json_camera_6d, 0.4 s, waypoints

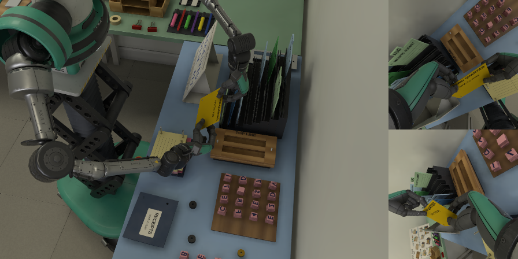R 38 -17 1329, 15 -82 55, 74 46 50, 12, tips 15 33 124, 24 59 126, 6 61 125, -10 40 66, -21 39 59. L 91 -107 1331, -63 39 67, -76 -49 -42, 0, tips 15 -40 123, 23 -53 125, 6 -52 124, -10 -43 56, -22 -42 51. Base. Camera 1184, 0 -61 -79
{"right": {"position": [0.038, -0.017, 1.329], "rotation": [0.660, -0.330, -0.675, 0.736, 0.461, 0.495], "gripper": 0.012, "thumb": [0.015, 0.033, 0.124], "index": [0.024, 0.059, 0.126], "middle": [0.006, 0.061, 0.125], "ring": [-0.010, 0.040, 0.066], "little": [-0.021, 0.039, 0.059]}, "left": {"position": [0.091, -0.107, 1.331], "rotation": [-0.168, 0.775, -0.609, -0.761, -0.495, -0.419], "gripper": 0.000, "thumb": [0.015, -0.040, 0.123], "index": [0.023, -0.053, 0.125], "middle": [0.006, -0.052, 0.124], "ring": [-0.010, -0.043, 0.056], "little": [-0.022, -0.042, 0.051]}, "base": [0.000, 0.000, 0.000]}

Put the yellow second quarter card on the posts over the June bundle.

{"right": {"position": [0.039, -0.019, 1.331], "rotation": [0.660, -0.330, -0.675, 0.736, 0.463, 0.494], "gripper": 0.001, "thumb": [0.015, 0.037, 0.124], "index": [0.024, 0.050, 0.125], "middle": [0.006, 0.053, 0.125], "ring": [-0.010, 0.040, 0.066], "little": [-0.021, 0.039, 0.060]}, "left": {"position": [0.091, -0.107, 1.331], "rotation": [-0.168, 0.775, -0.609, -0.761, -0.494, -0.420], "gripper": 0.000, "thumb": [0.015, -0.050, 0.120], "index": [0.022, -0.048, 0.123], "middle": [0.006, -0.048, 0.122], "ring": [-0.010, -0.042, 0.056], "little": [-0.022, -0.042, 0.051]}, "base": [0.000, 0.000, 0.000]}
